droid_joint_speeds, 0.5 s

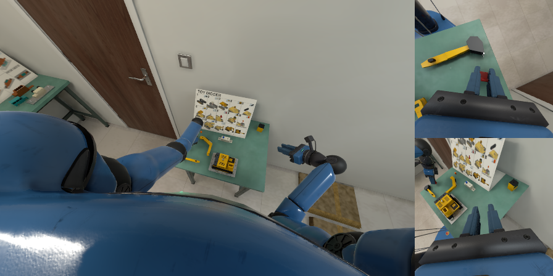R joints 31 4 107 49 -97 112, 509 -280 266, 49 58 -65, 76 -64 0, 21. L joints 0 28 39 -15 -93 -29, 469 275 37, -43 27 -86, 53 85 0, 19. Torso joints 805. Base. Camera 95 18 933, 48 13 -87, 27 -96 0

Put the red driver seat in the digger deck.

[0.00, 0.00, 0.00, 0.00, 0.00, 0.00, 0.78, -0.10, 0.09, 0.16, 0.53, -0.39, 1.00, 0.90, 0.000, 0.000, 0.000, 0.000]
